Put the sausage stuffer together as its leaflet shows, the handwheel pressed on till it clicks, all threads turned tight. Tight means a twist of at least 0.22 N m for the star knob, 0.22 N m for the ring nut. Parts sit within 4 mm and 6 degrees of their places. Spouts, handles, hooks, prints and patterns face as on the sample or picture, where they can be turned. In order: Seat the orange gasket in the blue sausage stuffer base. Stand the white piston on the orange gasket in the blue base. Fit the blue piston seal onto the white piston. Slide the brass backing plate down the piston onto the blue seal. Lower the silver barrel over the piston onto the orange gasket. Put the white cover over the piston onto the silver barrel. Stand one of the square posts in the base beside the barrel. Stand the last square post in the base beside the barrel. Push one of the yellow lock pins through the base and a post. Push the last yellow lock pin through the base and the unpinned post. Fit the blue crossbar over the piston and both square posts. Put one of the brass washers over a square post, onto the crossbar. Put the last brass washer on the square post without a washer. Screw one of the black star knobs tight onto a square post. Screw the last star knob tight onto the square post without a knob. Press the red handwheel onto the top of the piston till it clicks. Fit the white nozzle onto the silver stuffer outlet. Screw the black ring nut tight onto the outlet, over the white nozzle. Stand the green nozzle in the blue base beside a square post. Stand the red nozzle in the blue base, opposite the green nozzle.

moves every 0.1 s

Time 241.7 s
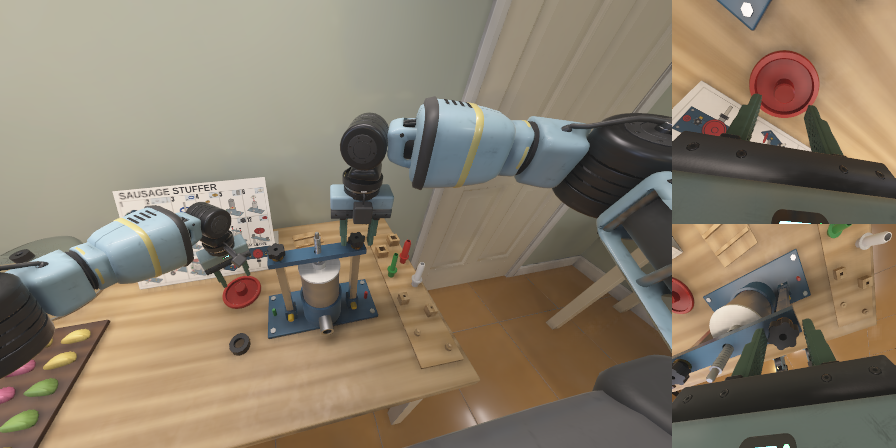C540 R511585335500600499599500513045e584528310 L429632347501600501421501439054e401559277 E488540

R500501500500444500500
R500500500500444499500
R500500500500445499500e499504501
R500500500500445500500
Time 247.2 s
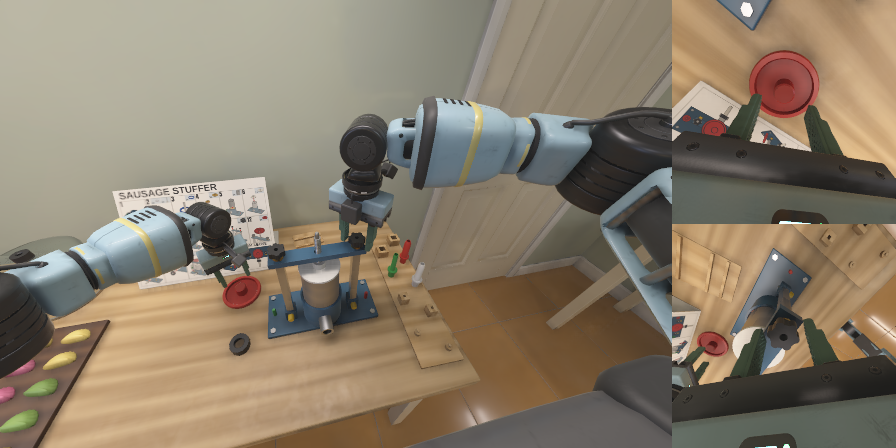C540 R511585335500600499585499448048e584526310 L429632347501600501421501439054e401559277 E488540

R500493500 L500506500
R501485501 L500512500
R507477503498501502500 L500519500
R516473505496502504496 L500522501
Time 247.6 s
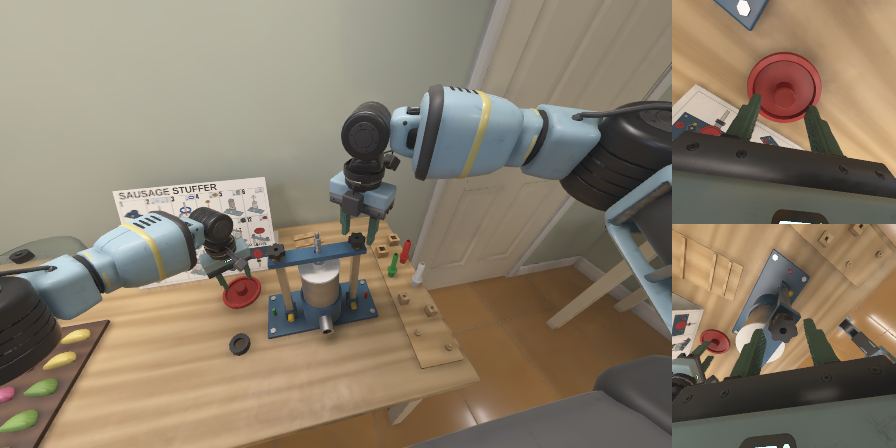C540 R512579336499600498585499447048e585524309 L429636347501600501421501439054e402562277 E488540

R529473509492504507500e527496490 L500524500
R541478512489506510500e534501488 L500522500
R548485515487508512500 L500517500
R550492516486508512500 L500511500
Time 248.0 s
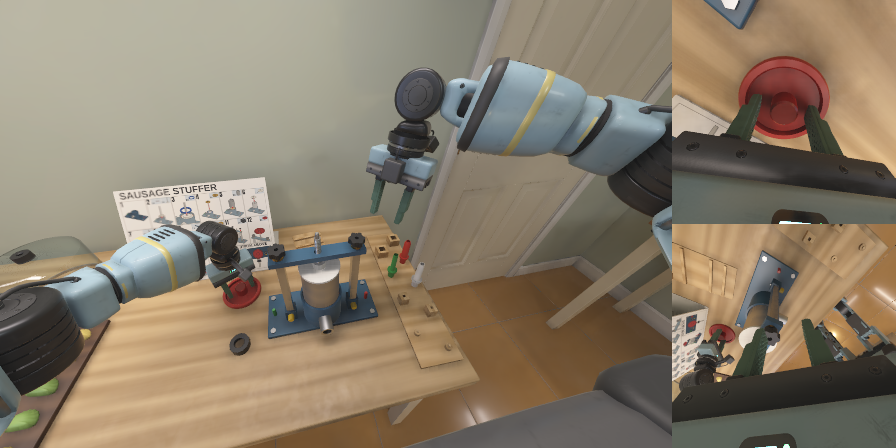C540 R528570341485597484580502440044e598525305 L429646347501600500421501439054e406567277 E488540

R546501515487507511500 L500504501
R541512513488507510500 L500502500
R533527510490506509500
R525539508491505508500e512522495
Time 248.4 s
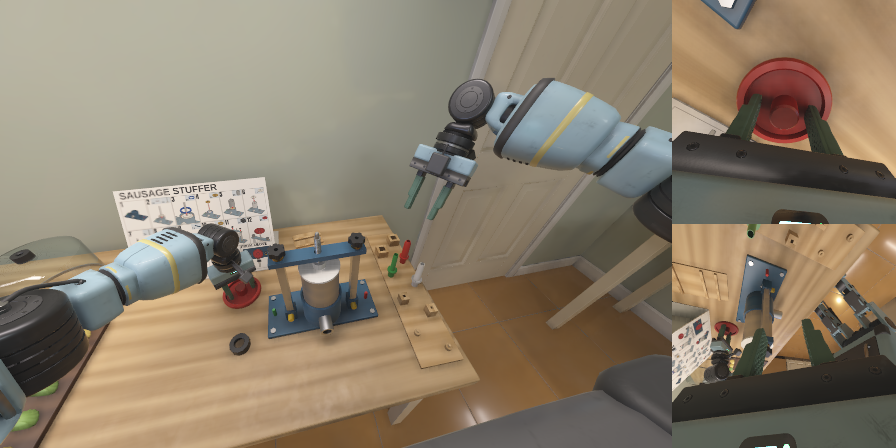C540 R546575347467589469573503431044e608534301 L429647347501600501421501439054e406568277 E488540

R518547506491505508500e507523498
R515552506491505507500e503526499
R515555505492505507500e500529501
R515552505492505507500e496529502
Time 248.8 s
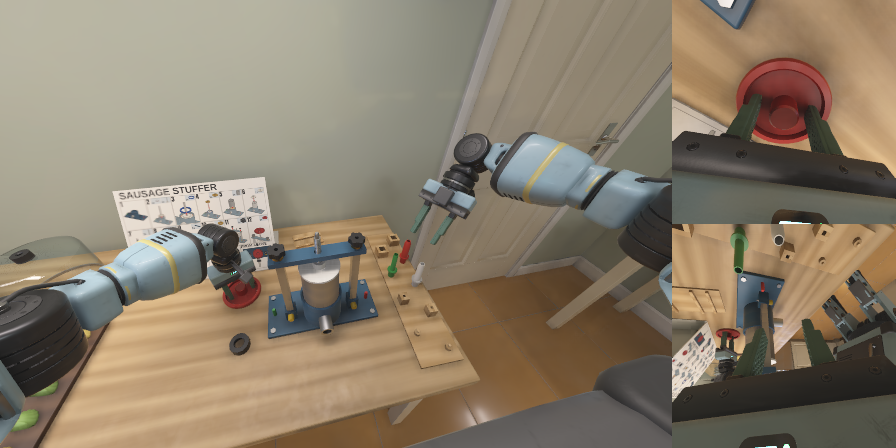C540 R553596349454580460567502426044e610545301 L429647347501600501421501439054e406567277 E488540

R514549505493505507500e493528503
R512544504494504506500e489526505
R509531503495503504500
R505520502497502502500
